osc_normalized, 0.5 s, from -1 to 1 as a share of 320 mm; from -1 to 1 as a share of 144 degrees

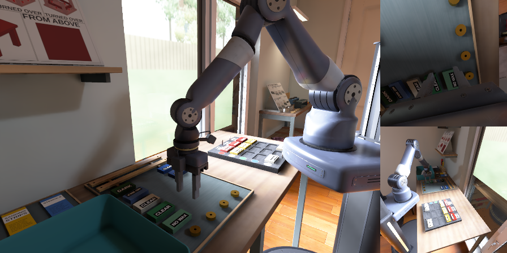R 547 80 77, -1 -1 -100, -69 73 0, 48. Base. Camera 603 598 395, -12 -96 -24, -99 13 -1

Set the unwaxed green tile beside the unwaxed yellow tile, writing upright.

[0.091, 0.127, -0.074, 0.000, 0.000, 0.000, 0.13, 0.000, 0.000, 0.000]
